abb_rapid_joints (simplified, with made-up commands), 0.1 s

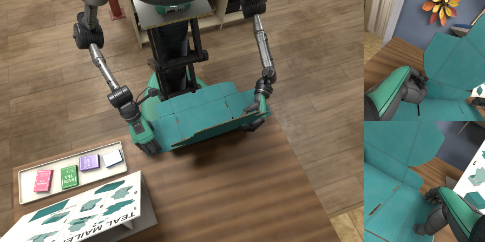R joints -5 26 -4 114 29 -60 16, 445 -217 818, 3 23 -97, 100 3 4, 70, tips 16 4 124, 21 89 126, 4 88 125, -13 89 121, -27 91 109. L joints 3 25 -14 94 86 -31 9, 502 104 856, 14 -92 -36, -99 -15 -1, 0, tips 16 -49 119, 21 -61 125, 4 -61 124, -12 -59 122, -27 -61 109. Torso joints 305. Base. Camera 700 -198 1598, -35 12 -93, 32 95 1
T_ROB_R: MoveAbsJ [-5.2,26.0,-3.8,114.2,28.9,-60.3,15.8], v10, fine, tool0;
T_ROB_R: g_MoveTo 69.5;
T_ROB_R: Set_thumb [15.8,3.7,123.9];
T_ROB_R: Set_index [20.9,88.8,125.7];
T_ROB_R: Set_middle [3.6,87.6,124.5];
T_ROB_R: Set_ring [-12.9,89.4,121.2];
T_ROB_R: Set_little [-27.5,91.3,108.5];
T_ROB_L: MoveAbsJ [2.7,24.9,-13.5,93.7,86.4,-31.0,8.9], v10, fine, tool0;
T_ROB_L: g_MoveTo 0.0;
T_ROB_L: Set_thumb [15.7,-48.7,118.9];
T_ROB_L: Set_index [21.1,-61.5,124.7];
T_ROB_L: Set_middle [3.8,-61.0,123.5];
T_ROB_L: Set_ring [-12.2,-59.2,121.8];
T_ROB_L: Set_little [-27.4,-61.3,109.0];
Set_torso [304.7];
Set_base [0.0,0.0,0.0];

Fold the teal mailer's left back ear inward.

T_ROB_R: MoveAbsJ [-5.2,25.8,-4.3,112.4,29.9,-59.5,15.0], v80, fine, tool0;
T_ROB_R: g_MoveTo 68.8;
T_ROB_R: Set_thumb [15.4,5.0,124.2];
T_ROB_R: Set_index [20.9,89.1,125.7];
T_ROB_R: Set_middle [4.5,88.5,125.8];
T_ROB_R: Set_ring [-12.7,89.6,121.9];
T_ROB_R: Set_little [-27.4,91.3,108.5];
T_ROB_L: MoveAbsJ [3.6,24.7,-13.9,92.6,88.2,-32.8,6.6], v50, fine, tool0;
T_ROB_L: Set_thumb [15.8,-49.1,119.6];
T_ROB_L: Set_index [21.1,-58.5,123.7];
T_ROB_L: Set_middle [3.8,-60.0,123.5];
T_ROB_L: Set_ring [-12.2,-59.6,121.7];
Set_base [0.0,-0.1,0.0];
